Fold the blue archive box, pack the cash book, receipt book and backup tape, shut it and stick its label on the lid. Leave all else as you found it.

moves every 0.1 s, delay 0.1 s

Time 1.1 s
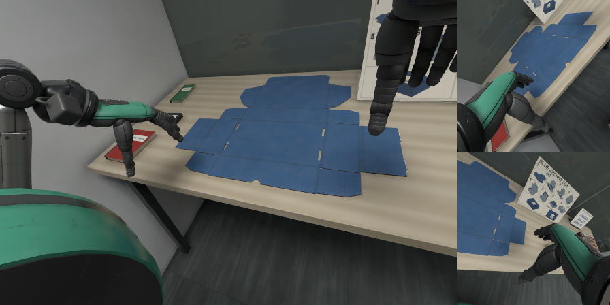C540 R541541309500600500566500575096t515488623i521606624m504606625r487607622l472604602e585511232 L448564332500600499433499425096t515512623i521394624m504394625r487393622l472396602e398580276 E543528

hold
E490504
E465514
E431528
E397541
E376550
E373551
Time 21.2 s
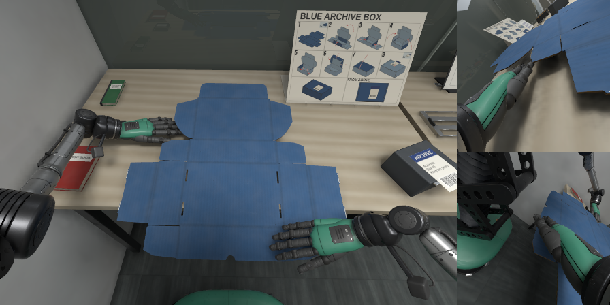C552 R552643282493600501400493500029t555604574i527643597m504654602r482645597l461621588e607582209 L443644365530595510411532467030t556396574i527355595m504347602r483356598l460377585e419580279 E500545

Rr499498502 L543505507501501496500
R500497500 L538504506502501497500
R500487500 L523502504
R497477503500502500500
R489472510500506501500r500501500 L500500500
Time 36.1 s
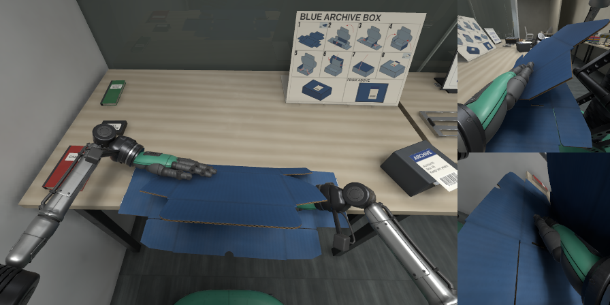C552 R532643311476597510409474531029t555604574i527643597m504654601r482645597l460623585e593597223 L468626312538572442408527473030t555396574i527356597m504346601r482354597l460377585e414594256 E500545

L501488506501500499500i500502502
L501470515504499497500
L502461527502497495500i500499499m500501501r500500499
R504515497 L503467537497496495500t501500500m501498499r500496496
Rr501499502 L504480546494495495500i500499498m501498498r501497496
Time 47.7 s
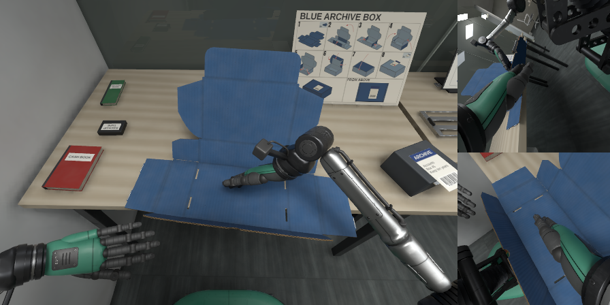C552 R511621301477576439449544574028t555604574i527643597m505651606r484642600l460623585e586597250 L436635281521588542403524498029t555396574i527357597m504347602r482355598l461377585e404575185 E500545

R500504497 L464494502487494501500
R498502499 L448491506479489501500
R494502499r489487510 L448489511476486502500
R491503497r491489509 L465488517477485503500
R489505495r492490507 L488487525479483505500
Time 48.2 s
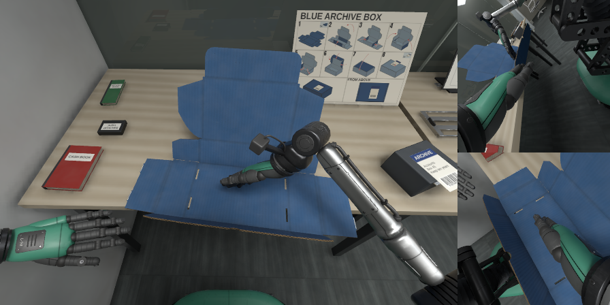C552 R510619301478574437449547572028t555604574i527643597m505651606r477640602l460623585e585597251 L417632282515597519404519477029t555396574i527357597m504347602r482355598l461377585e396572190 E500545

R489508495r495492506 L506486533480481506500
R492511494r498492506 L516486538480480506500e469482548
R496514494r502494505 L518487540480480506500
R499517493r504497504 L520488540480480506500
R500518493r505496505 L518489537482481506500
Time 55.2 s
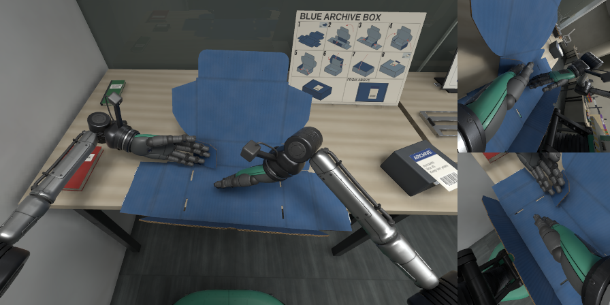C552 R506621300478576439449544573029t555604574i527643597m505653602r481645597l460623585e583598251 L471610322562511423431461439029t555396574i527357597m505347602r483358601l460377585e410588263 E500545

L501505509m499500500
Rr490489509 L501503505m499499500
hold
L494500500m500498499
L474497496m500498498
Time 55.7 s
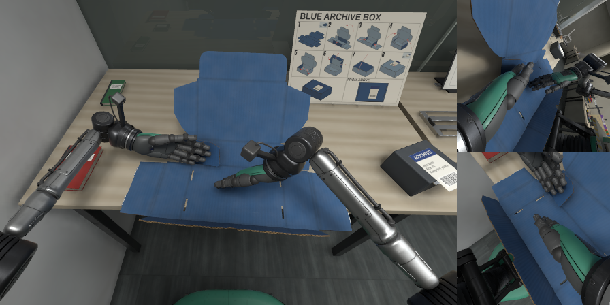C552 R506621300478576439449544574029t555604574i527643597m505653602r482645597l460623585e583598251 L471612325562511423431461439029t555396574i527357597m504347603r483358601l460377585e412587266 E500545

Rr490489509 L453496490500499500500
L441497483502496500500
Rr490489510 L439500477503493500500m500499498
L443504468505491500500m500500499e463490452
L451508460506492500500m500501501
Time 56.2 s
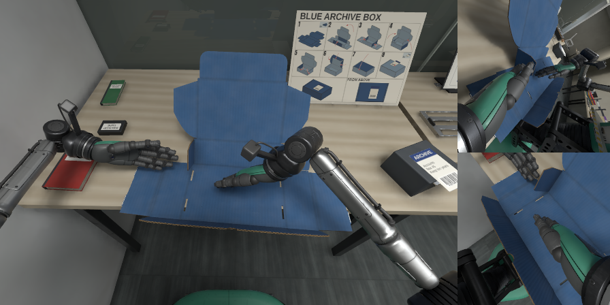C552 R507621301477576439449544574029t555604574i527643597m505653602r482645597l460623585e584598251 L447611317568514428436463433030t555396574i527357597m504345600r483358601l460377585e400585255 E500545

L465509449506497501500
L477509442505503502500
L485509437505507502500m500501501
L489510436504509502500
L492510437504509502500
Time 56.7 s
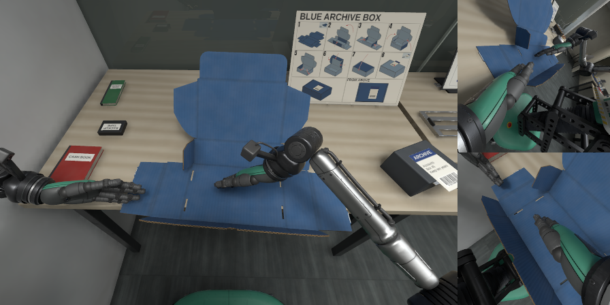C552 R507621301477576439449545574029t555604574i527643597m505653602r482645597l460623585e583598251 L432615289568524430437469429030t555396574i527357597m504347602r483358601l460377585e386577228 E500545

L497508444503509502500
L512505466502506501500e498490477
L526500492
L526493519
L519487536499501500500
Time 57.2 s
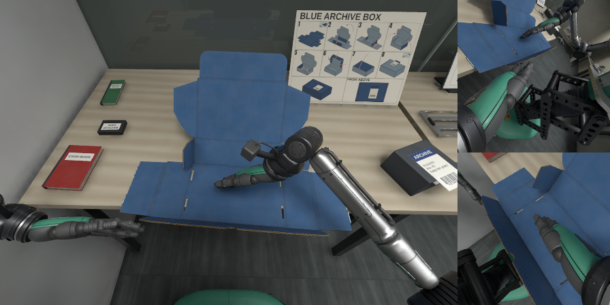C552 R507620300478576439449545574029t555604574i527643597m505653602r482645597l460623585e583598251 L437617271560528425431471434029t555396574i527357597m504347602r483358601l460377585e384570213 E500545

L518484541499502500500
L525484538498504500500i500500501
Rr491489510 L535487529498505500500i501499499
L542490519497507500500
L544497505497507500500m502499499
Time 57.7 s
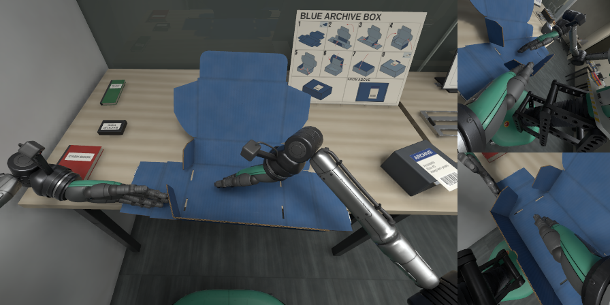C552 R507620300478576439449545574029t555604574i527643597m505653602r482645598l460623585e584598251 L450609287555526420427469440029t555396574i527357597m503347603r483358601l460377585e386577230 E500545

L540503493498506500500
L532508482m502499499
Rr490489510 L523509479
L512506486
L504503496499500500500r500497496
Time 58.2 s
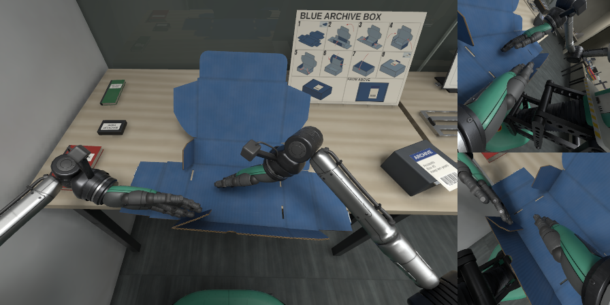C552 R507620300478576439449545574029t555604574i527643597m505653602r483645598l460623585e583598251 L466611281549524416423467446030t555396574i527357597m505346601r483358601l460377585e391583233 E500545

Rr490489509 Lm499500500r500497495
hold
Lr499497495
Lr499497494
Rr489489510 L500500501r499497494
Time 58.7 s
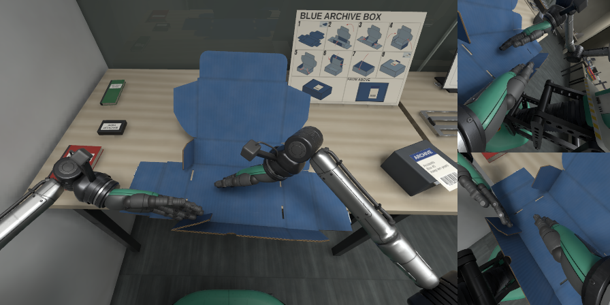C552 R507620300477576439449545574029t555604574i527643597m505653602r483645597l460623585e583598251 L467612281549524416423467446030t555396574i527357597m504346601r483357600l460377585e391583232 E500545

Lr499497494
Lr499498494
L495500503r498498494
L476500509500500500500
L457500513501499500500r499499497
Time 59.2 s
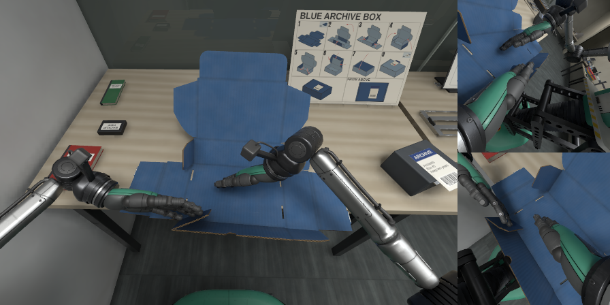C552 R507620300477576439449545574029t555604574i527643597m505653602r483645597l460623585e583598251 L465611281549523416423467446030t555396574i527357597m504346601r482354594l460377585e391583232 E500545

L450502511504497501500m500501501r500498499
L455505504509495501500r501501504
L464510493516492502500r501502505
L472514485522490503500
L480521482527490506500
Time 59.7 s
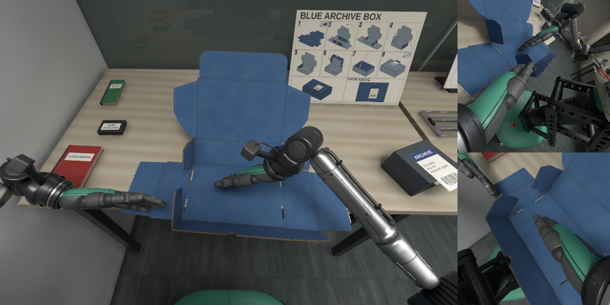C552 R507620300477576439449545574029t555604574i527643597m505653602r483645598l460623585e584598251 L444614283556538426429476434029t555396574i527357597m504347602r482354596l460377585e385575226 E500545

L485527483530490508500r500501501
Rr489489509 L489532484531490510500
L491535484532490511500
Rr489488509 L492536484533490512500
L492537483534490513500
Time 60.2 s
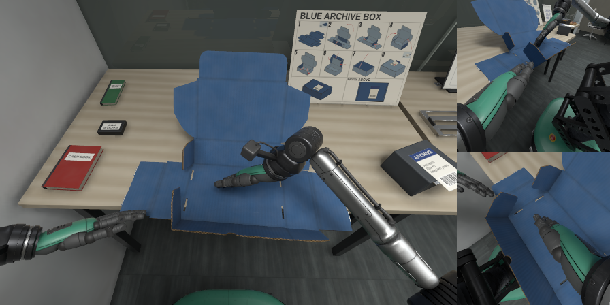C552 R507620300477576439449545574029t555604574i527643597m505653602r483645597l460623585e584598251 L437630275556577468444506417029t555396574i527357597m504347602r482355597l460377585e392572196 E500545

L492538483534490513500
Rr489487510 L493536485531491512500
L496523491519494508500
Rr489488510
Rr489487511
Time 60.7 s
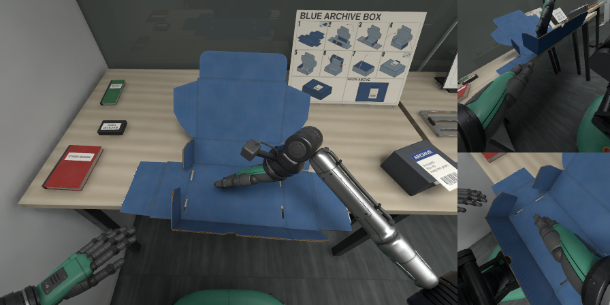C552 R506620301477576438449545573029t555604574i527643597m505653602r483645596l460623585e583598251 L433646269541590515453535419029t555396574i527357597m504347602r482355597l460377585e420576174 E500545

Rr489487512
hold
L501510506505496502500
L503525513514489505500e531515501
Rr489488511 L506532522518487507500e531519505
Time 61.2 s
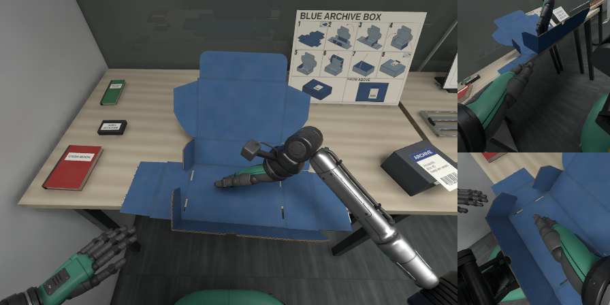C552 R507620301477576439449545574029t555604574i527643597m505653602r482645597l460623585e584598251 L433649271539590520454538419029t555396574i527357597m504347602r482355597l460377585e422576174 E500545

L506527530516489509500e516518511
L501511532511494510500e498511510
L496493527508497512500e492502504
Rr488489510 L492479522507501512500e488496500
L490471519506505512500
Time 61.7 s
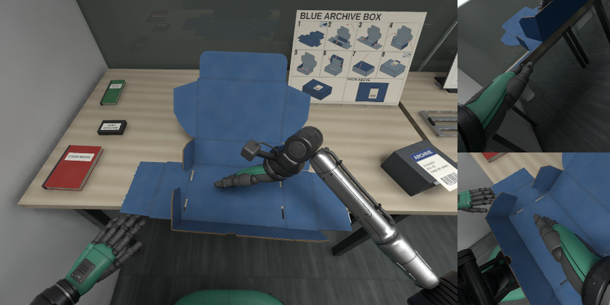C552 R507620300477576439449545574029t555604574i527643597m505653602r482645598l460623585e584598251 L433655284519587544457548424029t555396574i527357597m504347602r482355597l460377585e428583177 E500545

L488469524505511510500
L488471530503516507500
Rr488489510 L491473533500522504500m499498498
Rr489488510 L497473530498525501500i499499499
Rr489489509 L502473527496527498500
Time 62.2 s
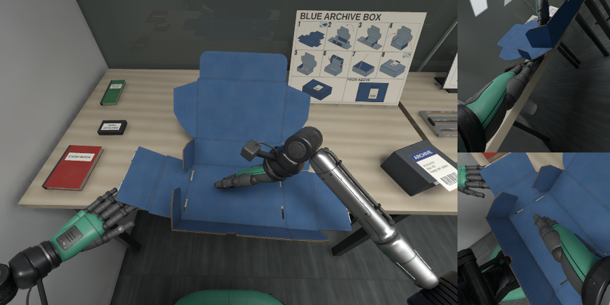C552 R507621300478575438449545573029t555604574i527643597m505653602r482645598l460623585e583598251 L428640298520587545433545442029t555396574i527358598m504346602r482355597l460377585e411582185 E500545

Rr489488509 L507473525495528496500e458497554
Rr489490508 L512474524493528495500i500498498m501500500e463496560
Rr489488509 L518474523492528494500i500498498m501499499e471496564
L523476521491525496500
L528478518492520499500
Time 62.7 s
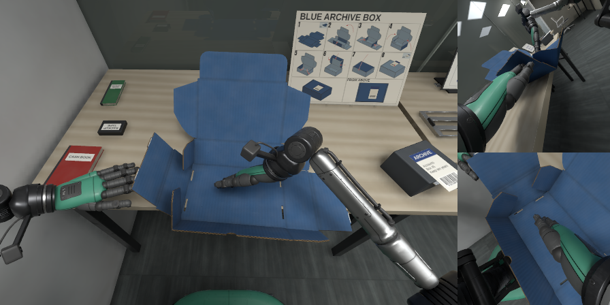C552 R507621301478576439449545574029t555604574i527643597m505653602r482645597l460623585e584598251 L435627309543588520416547474030t555396574i527356596m504347603r482355597l460377585e392581213 E500545

Rr489487510 L534480513494514504500i500501501m500500499
L539482507496509508500m500500499
Rr489488510 L532487504498505508500m500499497
Rr489489509 L516494502m500498497
Rr489488511 L504499501
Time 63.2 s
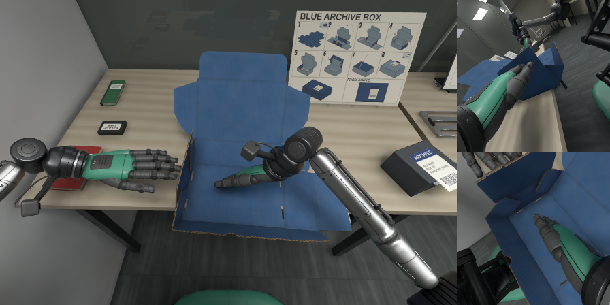C552 R506621301478576439449544573029t555604574i527643597m505653602r482644597l460623585e583598251 L450619313538592504408538488029t555396574i527357597m505348602r482355597l460377585e388579232 E500545

Lm499497497
Rr489488510 L498490501498499505500
Rr489488511 L495473501494499513500
L492459501491499519500
L491456501489498520500m501500500
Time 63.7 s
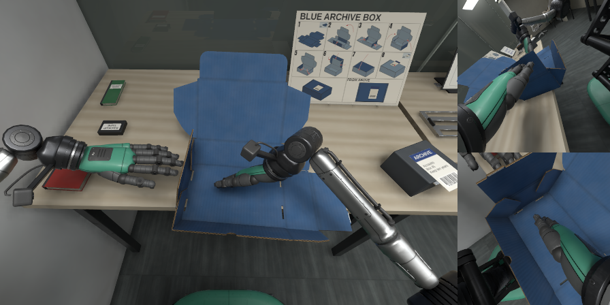C552 R507621301478576439449545574029t555604574i527643597m505653602r482645597l460623585e584598251 L449612313528596500405527485030t555396574i527357597m504345599r482355597l460377585e385575234 E500545

L495459501490498521500m501500501
Rr489488510 L503464501491498522500m501501502
L515474502493499523500
L527484503496499523500e519501549
R501502498 L538498504497499522500m500501501e529507552
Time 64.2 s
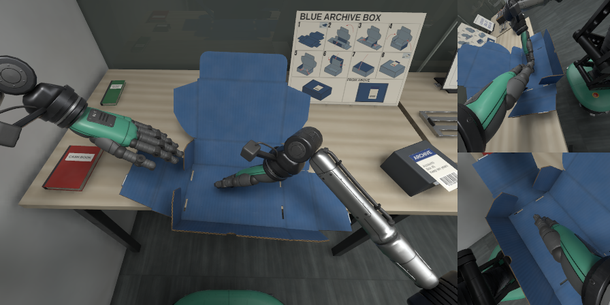C552 R507621301478576439449545574029t555604574i527643597m505653602r482645598l460623585e583598251 L449594312490598485402488482030t555396574i527357597m505346601r482355597l460377585e383566251 E500545

R501488500 L545512505498500521500
R503477502 L541526504498500515500
R507471504494500500500r492492506 L530536500
R523477501498501505500r504507494e523488500 L519542498
R545490496500503511500r508510492e543487473 L515545497501500499500
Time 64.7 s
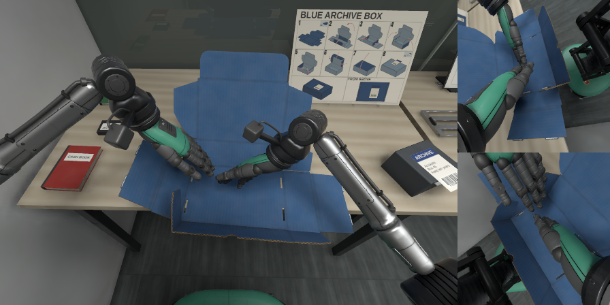C552 R508611300478571434449550570029t555604574i527643597m505653602r470633607l460623585e582596255 L466604312465592482409462483030t555396574i527357597m505347602r482355597l460377585e398571269 E500545

R564502493501504515500r508509492 L514543498
R570506493502505517500r507505495 L514541498
R570507495503505517500 L510536499
R569508497504506517500e518491452 L505531499
R567509503504508516500e507496464 L501526500
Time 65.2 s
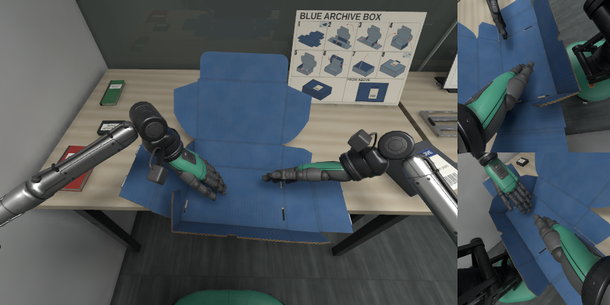C552 R539612299455565439444532576029t555604574i527643597m505653602r482645597l460623585e602590235 L472625312465592482409462482030t555396574i527357597m505347602r482355597l460377585e402579267 E500545

R566512511503510516500 L500524500
R565514518502512516500 L499520499
R564516523501513515500 Lm497503504
R548512519501510511500 Lm496504505
R525507511501505506500
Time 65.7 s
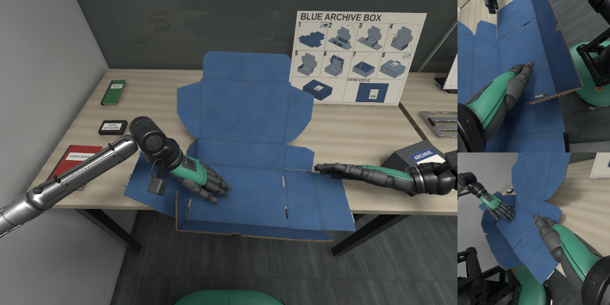C552 R571617307428552454454513588029t555604574i527643597m505653602r482645597l460623585e604589226 L473631313471595485407469481032t555396574i527357597m507342596r482354596l460377585e402581264 E500545

Lm495505507r500501502
Lm495506507
R500501501499500499500 Lm495507508r500502503
Lm494510512r500501501
Lm494511513
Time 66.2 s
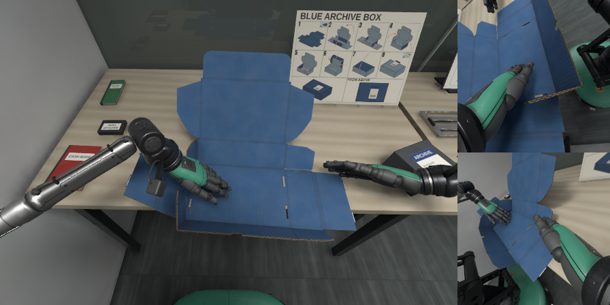C552 R574618308426550456455512589029t555604574i527643597m505653602r482645597l460623585e603590228 L473631313472595485407469481032t555396574i527357597m506342595r482354596l460377585e401581263 E500545

Lm494511513
Lm494511513r501502502
R500501502 Lm494512514
R500501503 Lm494511513
Lm494512513
hold
Lm494512513r501501501
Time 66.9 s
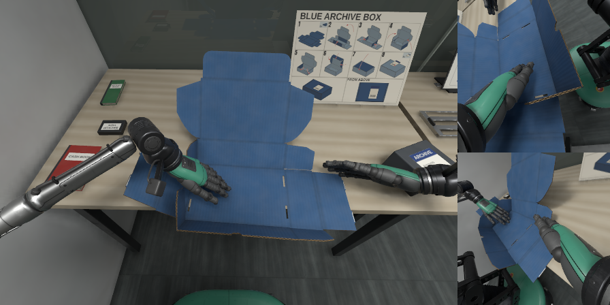C552 R574618308426550456455512589029t555604574i527643597m505653602r482645597l460623585e603590228 L474631313473595486406470481031t555396574i527357597m505343598r482356598l460377585e401581263 E500545

Lm494513514
R502500504 Lm494514514
R508500512498498499500 Lm494514515
R513499521495497499500 Lm494515515
R510496527487501503500 Lm494516516
R502492528480506507500 Lm494515515
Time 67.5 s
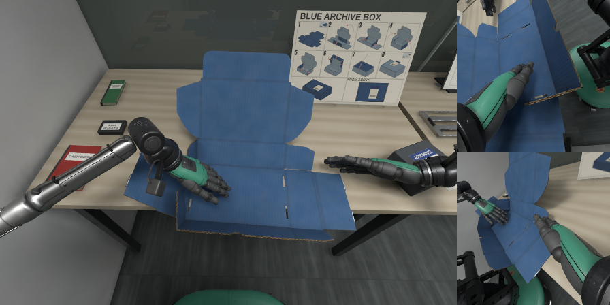C552 R577618313427548452453516587029t555604574i527643597m505653602r482645597l460623585e604588234 L474631313473595486406470481031t555396574i527357597m504344599r483356598l460377585e401581263 E500545

R496490527476509510500 Lm494516516r500499499
R494490527475510510500
R495490527474510510500 Lm494517516
R495490526474510510500 L497511499m495518517
R493491525475509510500 Lm495519517
